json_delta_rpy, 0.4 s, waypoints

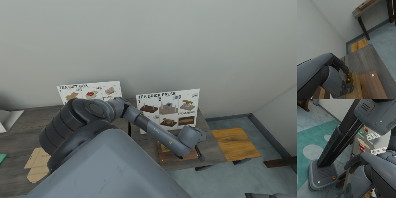R 304 -289 247, -1 1 -100, -66 75 1, 58, tips 17 9 123, 27 84 125, 6 84 124, -16 84 121. L 418 -38 114, -1 1 -100, -92 39 1, 8, tips 17 -29 124, 25 -64 124, 6 -44 75, -13 -41 66. Base. Head 41 50. Camera 108 50 724, 48 42 -77, 65 -76 0

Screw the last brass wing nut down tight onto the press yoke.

{"right": {"position": {"x": 0.4, "y": 0.0, "z": -0.1}, "thumb": {"thumb_x": -0.1, "thumb_y": -0.3, "thumb_z": -0.1}, "index": {"index_x": -0.1, "index_y": 0.0, "index_z": 0.0}, "middle": {"middle_x": 0.0, "middle_y": -0.1, "middle_z": -0.3}, "ring": {"ring_x": -0.3, "ring_y": 1.0, "ring_z": 0.7}}, "left": {"position": {"x": 1.1, "y": -2.3, "z": 0.1}, "rotation": {"roll": -1.0, "pitch": 0.3, "yaw": -45.4}, "grip": 0.00, "thumb": {"thumb_x": 0.6, "thumb_y": -10.8, "thumb_z": -2.9}, "index": {"index_x": -0.9, "index_y": 9.4, "index_z": -2.7}, "middle": {"middle_x": 0.0, "middle_y": 0.0, "middle_z": -2.0}, "ring": {"ring_x": 0.0, "ring_y": 0.0, "ring_z": -1.4}}, "head": {"pan": -0.1, "tilt": 0.0}}
